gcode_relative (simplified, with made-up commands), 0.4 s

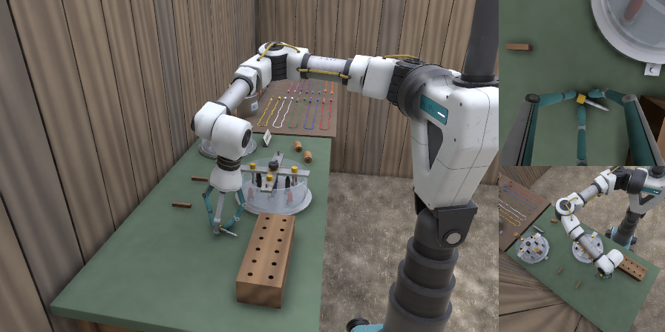R 561 -98 15, 17 -8 -98, -75 64 -19, 30, tips 0 -21 200, 19 11 199, -18 10 199. Base. Camera 489 738 625, -2 -89 -45, -100 3 -2

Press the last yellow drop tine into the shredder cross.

G91 G1 X0.0 Y-0.1 Z24.4 A0.3 B0.8 C-1.0 S14.5
M100 (thumb) 0.0 7.1 -2.0
M100 (index) -8.0 -4.8 -2.3
M100 (middle) 7.3 -4.2 -1.9
